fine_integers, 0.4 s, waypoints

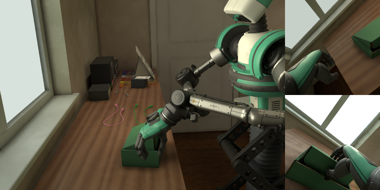R 447 -1 872, 54 -9 -83, 82 -16 55, 41, tips 15 19 124, 21 75 126, 4 75 126, -13 73 122, -27 71 109. L 467 258 912, -1 -1 -100, -98 17 1, 32, tips 15 -23 125, 20 -69 126, 4 -70 126, -12 -70 121, -27 -72 110. Base. Camera 495 1090 1371, 0 -96 -30, -100 2 -5
44745,-102,87187,20432,16897,5205,4066,1498,1935,12449,2109,7489,12555,365,7513,12553,-1286,7309,12195,-2747,7105,10902,46719,25829,91156,20105,-23975,35,3165,1489,-2322,12461,2049,-6947,12553,410,-7026,12560,-1244,-7036,12148,-2722,-7195,10958,0,0,0

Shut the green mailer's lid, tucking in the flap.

44691,-98,86877,20299,16731,5404,3782,1484,2100,12439,2104,7326,12526,367,7381,12529,-1285,7315,12207,-2756,7138,10901,46740,25806,91152,20104,-23973,34,3172,1489,-2259,12458,2046,-6951,12551,413,-6955,12562,-1242,-7041,12145,-2718,-7212,10959,3,-18,-1
